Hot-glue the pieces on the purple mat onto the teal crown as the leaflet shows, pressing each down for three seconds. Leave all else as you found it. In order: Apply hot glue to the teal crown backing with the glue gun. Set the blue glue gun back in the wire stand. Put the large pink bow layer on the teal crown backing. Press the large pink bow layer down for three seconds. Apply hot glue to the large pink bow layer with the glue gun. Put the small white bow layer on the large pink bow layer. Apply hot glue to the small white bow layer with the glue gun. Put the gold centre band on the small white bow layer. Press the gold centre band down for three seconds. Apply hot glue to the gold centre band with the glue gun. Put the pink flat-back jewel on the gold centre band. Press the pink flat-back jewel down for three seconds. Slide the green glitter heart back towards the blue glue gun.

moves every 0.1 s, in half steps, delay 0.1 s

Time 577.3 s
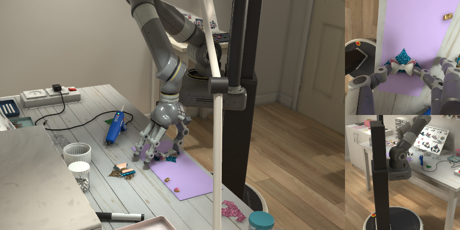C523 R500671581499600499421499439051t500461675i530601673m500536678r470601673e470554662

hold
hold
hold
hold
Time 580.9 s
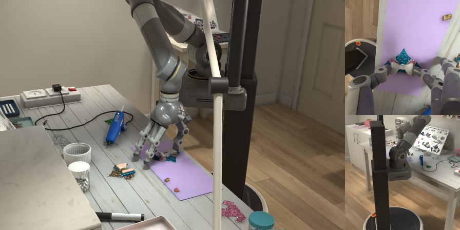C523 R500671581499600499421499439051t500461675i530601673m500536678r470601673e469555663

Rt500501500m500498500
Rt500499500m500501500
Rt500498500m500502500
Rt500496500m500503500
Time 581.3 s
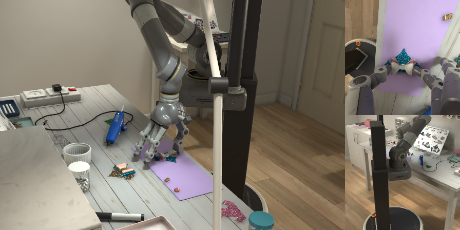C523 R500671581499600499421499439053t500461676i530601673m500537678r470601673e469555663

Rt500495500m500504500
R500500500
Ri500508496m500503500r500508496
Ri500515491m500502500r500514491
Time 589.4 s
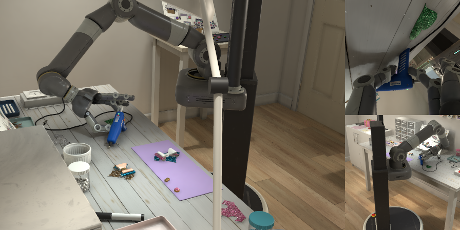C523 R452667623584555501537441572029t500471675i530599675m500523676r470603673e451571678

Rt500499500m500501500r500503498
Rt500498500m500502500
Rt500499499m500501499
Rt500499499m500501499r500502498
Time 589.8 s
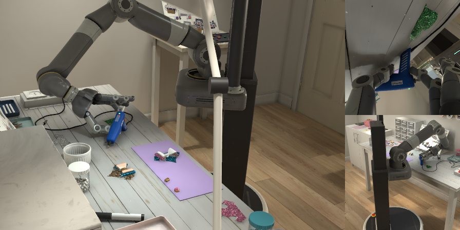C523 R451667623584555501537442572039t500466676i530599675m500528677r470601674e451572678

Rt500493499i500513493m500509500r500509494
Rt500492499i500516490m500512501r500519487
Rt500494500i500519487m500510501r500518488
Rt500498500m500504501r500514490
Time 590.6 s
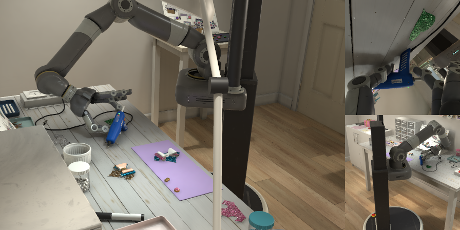C523 R449666624583555501537442572056t500459676i530619662m500539678r470621660e451572678

R465468500494468512500i500505496
R479462490489448517500e514492464
R492460483484432522500
R500460482482426522500i500502498
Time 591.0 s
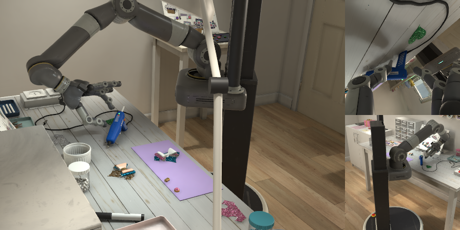C523 R442659624574564521519450585056t500459676i530623658m500538678r470624657e453572674

R502460483480426519500
R506466482475424516500
R512474481474424514500e542446497
R521482477474426510500e539448510
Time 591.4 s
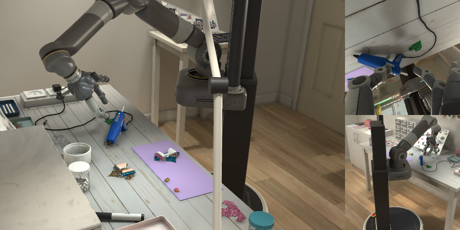C523 R442651620544579542473467590056t500459676i530623659m500538678r470624657e462561667

R523490476471426507500e537450518
R528494477470428503500e534454525
R532496477471428498500e529460530
R529496475470428494500e522468534
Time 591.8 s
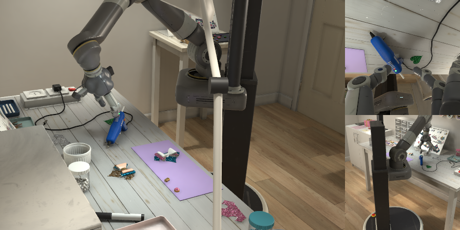C523 R447650615516590541428483567056t500459676i530623659m500538678r470624657e470550670

R528498477473432490500e514474536
R523498483479446490500e507484529
R515498486484460491500
R506500492490478494500
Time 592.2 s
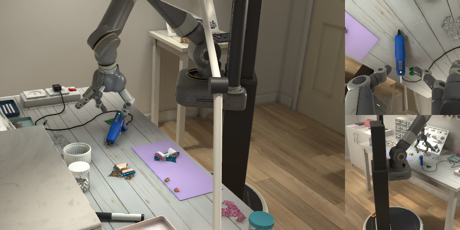C523 R452649610505596529404497527056t500459676i530623659m500538678r470624657e474545677

hold
hold
hold
hold
hold
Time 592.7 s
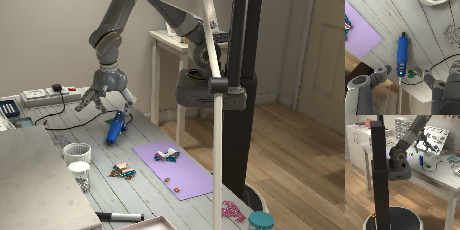C523 R453649609506596527402500521056t500459676i530623659m500538678r470624657e473544678

hold
R504520507500502500500
R507540513t500504500i500502498m500496500
R505548515500502500500t500503500i500501499m500495499r500499501
R505546513500502500500t500510499i500499501m500484497r500495505
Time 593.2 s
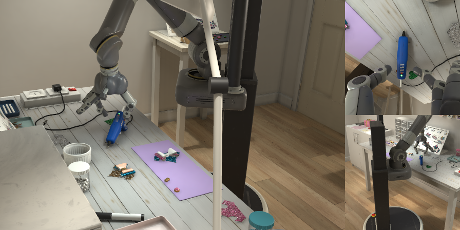C523 R453654611506596527402500522055t500460676i530623659m500538678r470625657e472545679

R505540511t500502500i500502498m500497500r500500501
R502532510t500509499i500500499m500488498r500496503
R502520508t500498501i500503497m500507502r500502498
Ri500505496m500506501r500503497
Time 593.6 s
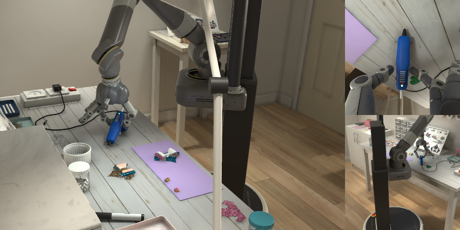C523 R454663613506596527403500523040t500465675i530621660m500529677r470622659e470548678

Ri500505496m500509502r500503497
Rt500504500i500504496m500496500r500505496
Rm500495500
hold
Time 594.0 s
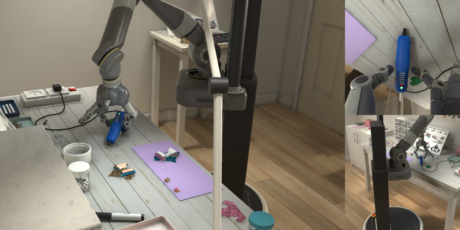C523 R454664614506596527403500523046t500465676i530624658m500534678r470619662e470548678

Rt500505500m500495500
Rt500505500m500495500
Rt500505500m500495500
Rt500501500m500499500
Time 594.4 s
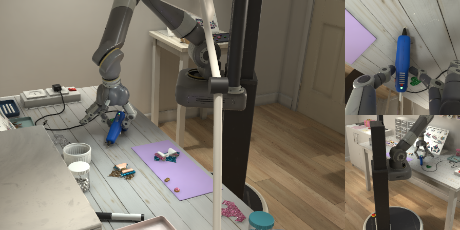C523 R454664614506596527403500523033t500470676i530620661m500527678r470623659e470548678

Rt500508497i500502498m500487496r500500499
Rt500516494i500499501m500475490r500497503
Rt500523491i500495504m500466485r500493506
Ri500493505r500492506
Rt500522491i500492506m500467485r500492506
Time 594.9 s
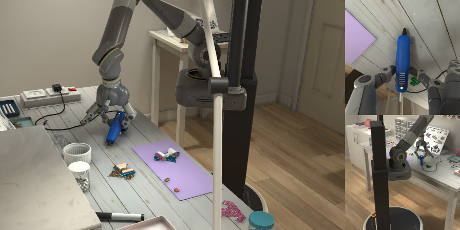C523 R454664614506596527403500523029t500473675i530618663m500525677r470619662e470548678

Rt500522492i500492505r500493505
Ri500492505r500493505
hold
Ri500493504
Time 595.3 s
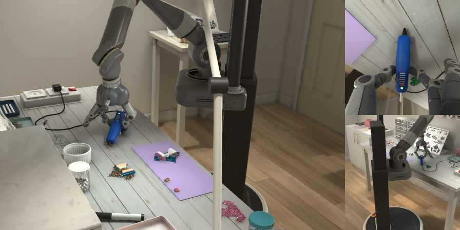C523 R454664614506596527403500523028t500473675i530608670m500524677r470610669e470548678

Ri500493504r500499500
R500496500
R500476500
R503456497500498500500i500497501r500496502e514484509
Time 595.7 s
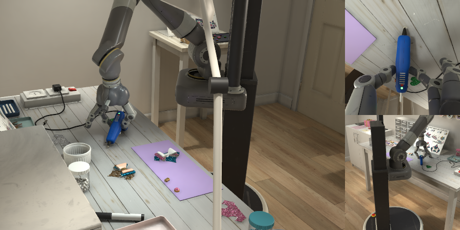C523 R454664614506596527403500523028t500473675i530601674m500524677r470606671e470548678

R513452487500490500500r500494503
R525460476502480500500
R536474467504474499500i500497501r500494503
R543486464504468499500r500495502
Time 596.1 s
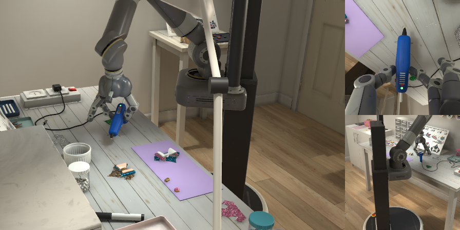C523 R457654611504596527401500515028t500473675i530598675m500524677r470602673e474544678

R545492461502466500500
R547494461502466500500r500496502
R545494461502466502500
R543494462502466502500e509506467
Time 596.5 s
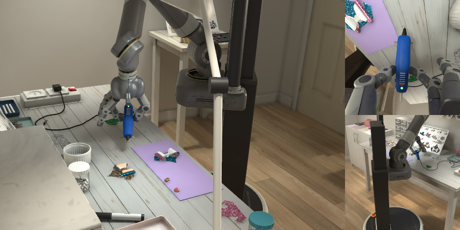C523 R467652602497595530401500490028t500473675i530595676m500524677r470596675e477544671

R545492461502468500500
R545494461502468500500
R543494464500468500500
R540494467500470502500
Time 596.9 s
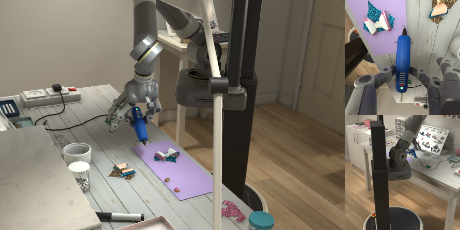C523 R476651594489595530407500464028t500473675i530595676m500524677r470595677e479545663

R531494475500476502500
R523496483500484500500
R510498492
R502498498500498500500
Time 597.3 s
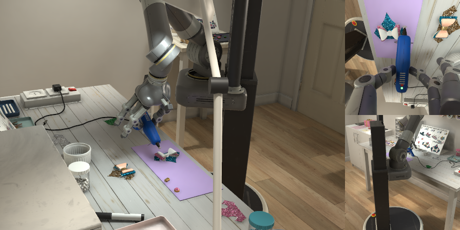C523 R483650587483595528415500448028t500473675i530595676m500524677r470595677e483545658

hold
hold
hold
hold
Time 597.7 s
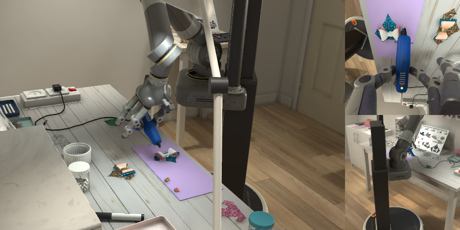C523 R483650587482594528415500447028t500473675i530595676m500524677r470595677e483546658

hold
R512496506512500506500
R521494510523500513500
R529494510529498520500
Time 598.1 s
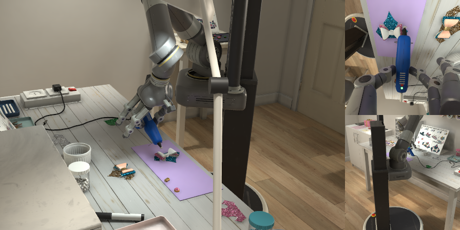C523 R485650588480592533415500447028t500473675i530595676m500524677r470595677e484546656

R530494514533498521500
R530494514533500521500
R527498512531500520500
R523510509524500515500
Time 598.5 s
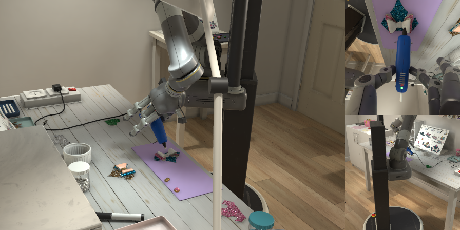C523 R491648591467578553415500447028t500473675i530595676m500524677r470595677e494549642

R514520507517500511500
R505524505e501524475
R502524502
R500514502
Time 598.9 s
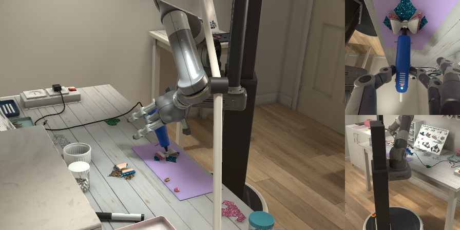C523 R493652593462570561415500447028t500473675i530595676m500524677r470595677e498554634

R500504500
hold
hold
R500476500
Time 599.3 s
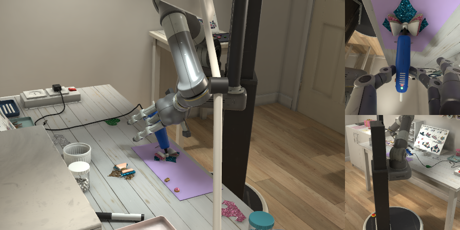C523 R493654593462570561415500447028t500473675i530595676m500524677r470595677e497556633

R497454503500502500500
R476456513493512495500
R452474525486526493500
R432494534479536490500
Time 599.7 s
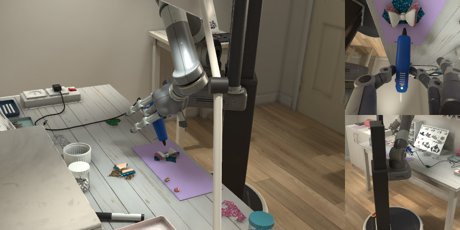C523 R490646594467573560412500452028t500473675i530595676m500524677r470595677e497551637

R425508539473542490500e430484579
R421514542472544492500e431486587
R421516542472544492500
R423516542470542496500
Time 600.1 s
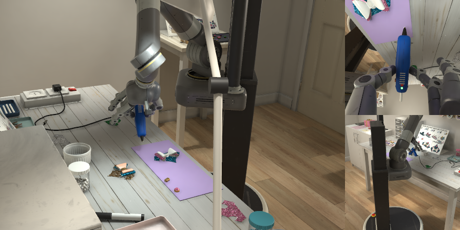C523 R473649603491585551402500482028t500473675i530595676m500524677r470595677e484547654

R423516542471542498500
R433516538473540500500
R441520532478534503500
R462530521484522504500e479502542
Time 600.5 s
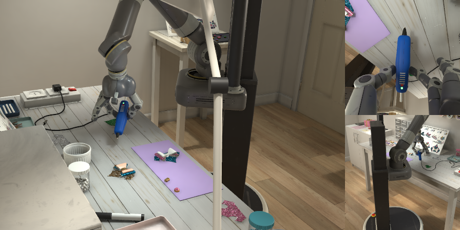C523 R458653611505594533401500514028t500473675i530595676m500524677r470595677e476544672

R480538513490512502500
R491534504
R498524500
R500520502
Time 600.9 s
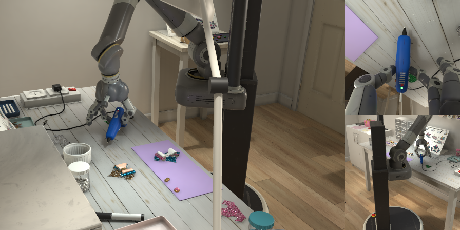C523 R454661613506596527402500522028t500473675i530595676m500524677r470595677e472545678

R500516502
R500508500
R500502500t500516495m500474490
R500500500t500506498m500491497
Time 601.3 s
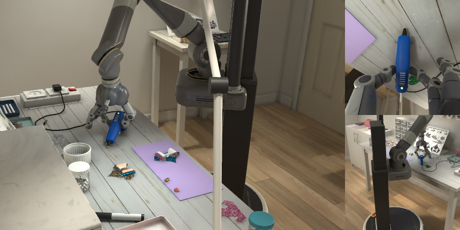C523 R454664614506596527402500522028t500473675i530595676m500525677r470595677e471547677

Rt500499500m500501500
Rt500498500m500502500
Rt500497500m500503500
Rt500496500m500503500
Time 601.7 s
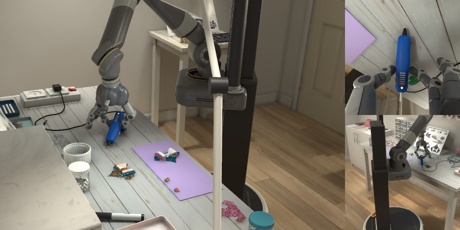C523 R454664614506596527402500522033t500471675i530595676m500527678r470595677e471547677

hold
Rt500498500i500508496m500502500r500509496
R500496500t500496500i500519490m500504500r500517491
R499482496t500490500i500520488m500511500r500518489
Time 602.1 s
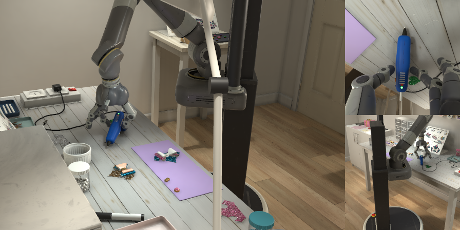C523 R454664614506596527402500522039t500468676i530599674m500530678r470599675e471547677

R498464490i500516489r500514491
R498448484i500510492r500512491
R498440482i500510492r500511491
R497450486
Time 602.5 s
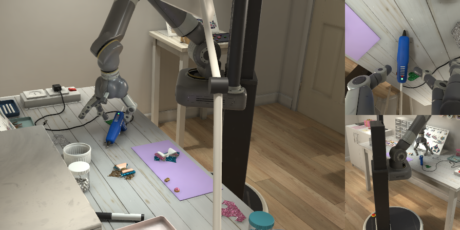C523 R453655611506596527402500522058t500459676i530619662m500540678r470618663e474544677

R496466493e504498501
R497482497r500503497
Ri500501499
hold
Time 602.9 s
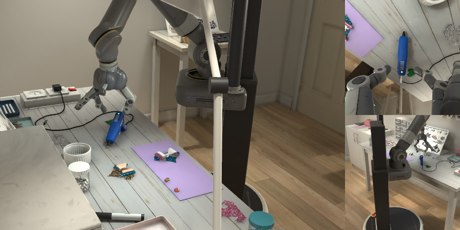C523 R453648609506596527402500522059t500458676i530624658m500540678r470618663e476543678

Rr500507494
hold
hold
hold
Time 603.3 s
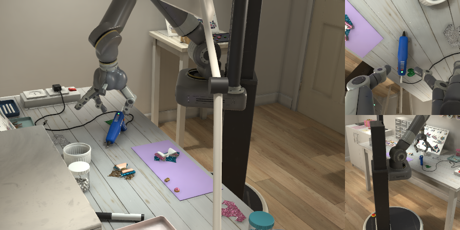C523 R453648609506596527402500522059t500458676i530624657m500540678r470623659e476543677

Rt500497501m500503501
Rt500485505m500515504
Rt500467505m500531504
Rt500455500m500542500
Rt500463496
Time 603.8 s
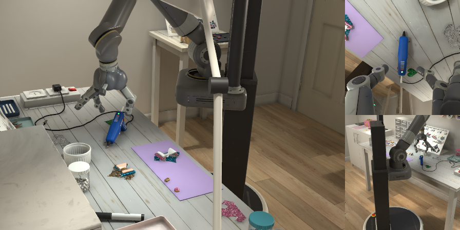C523 R453648609506596527402500522086t500445680i530624657m500554682r470624657e476543677

Rt500477495m500522495
Rt500489497m500510497
Rt500494498
Rt500497499
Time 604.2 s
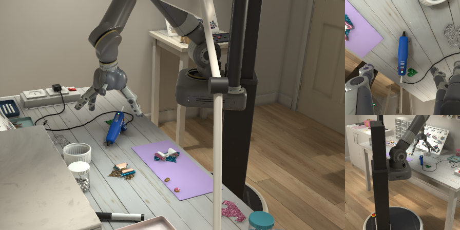C523 R453648609506596527402500522152t500410677i530624657m500588679r470624657e476543677

R506502492500496500500t500507499m500491500
R518506478498488500500t500511500m500488500
R527510463496484501500t500511500m500489500
R532512458494480501500t500510499m500489499
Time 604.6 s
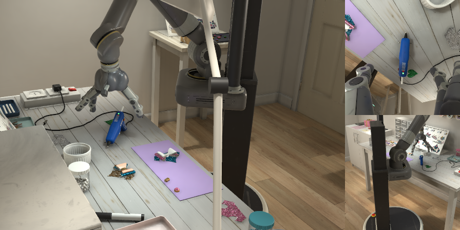C523 R454649607505596527402500518145t500414677i530624657m500582679r470624657e476543676

R533512454494478501500t500508500m500489500
R534512451494476501500t500507500m500489500
R536512449492476500500t500506500m500488500
R538512450492476500500t500507499m500488500
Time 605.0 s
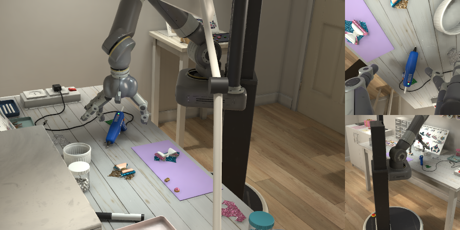C523 R462651596500597523400500501121t500424676i530624657m500569678r470625657e476545670

R538512450494476499500t500507499m500488500
R536514451494476499500t500508499m500488500e496516472
R536514451492476500500t500508500m500488500e494518475
R536512451492476500500t500509500m500488495
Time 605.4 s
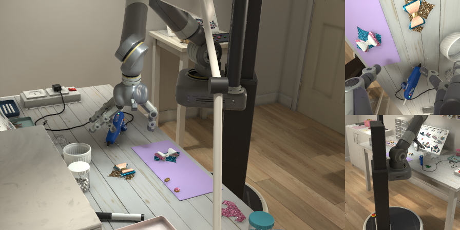C523 R470655585496598518402500482100t500432676i530624657m500555678r470625657e476548663

R538512450494476499500t500510500m500488489
R536514451494476499500t500510500m500487483
R534514451493476497500t500510500m500489487
R536512451493476497500t500510500m500489492
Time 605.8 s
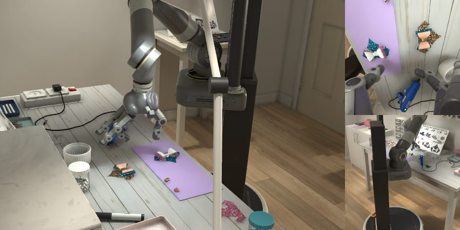C523 R478658574494599513407499464073t500442676i530624657m500538668r470625657e476552656

R536512451493476497500t500512493m500490498
R536514451493476497500t500512488m500494499
R534514451493476497500t500512484m500496499e499526469
R536514451493476497500t500512487m500498500e499528469
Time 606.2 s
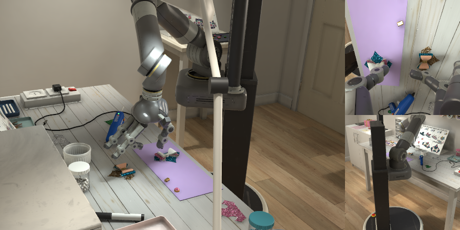C523 R486661562494600507415499447047t500456671i530624657m500527660r470625657e477557649

R536512451493476497500t500509492m500499500
R536512451493476495500t500507497
R535512453495478495500t500505500
R529512457495480497500t500494504m500499500
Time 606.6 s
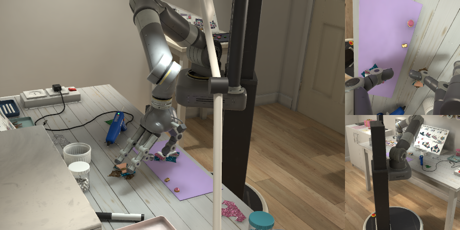C523 R494664551496600502427498432034t500468657i530624657m500525660r470625657e478563641

R526510461495482497500t500503501m500499500
R524508468495484497500m500499500
R516506478496488499500m500501500
R506502490m500501500
